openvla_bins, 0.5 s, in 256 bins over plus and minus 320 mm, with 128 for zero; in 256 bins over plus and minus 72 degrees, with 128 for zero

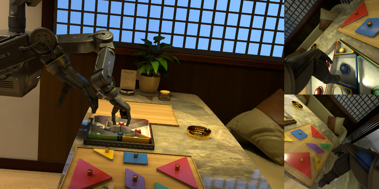R -184 34 970, -10 97 24, 99 9 4, 81, tips 13 -10 103, 18 89 104, 3 90 105, -11 90 102, -24 88 86. L -89 121 1464, -10 96 26, -99 -10 0, 26, tips 13 -13 105, 12 -66 106, 5 -37 62, -8 -34 56, -18 -32 50. Base. Camera 539, 10 -97 -23

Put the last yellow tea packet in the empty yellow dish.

128 128 128 128 128 128 255 128 128 128 128 128 128 128 128 128 128 128 128 128 128 128 120 114 176 143 169 132 81 128 128 128 128 128 128 128 128 128 128 128 128 128 128 128 128 128 128
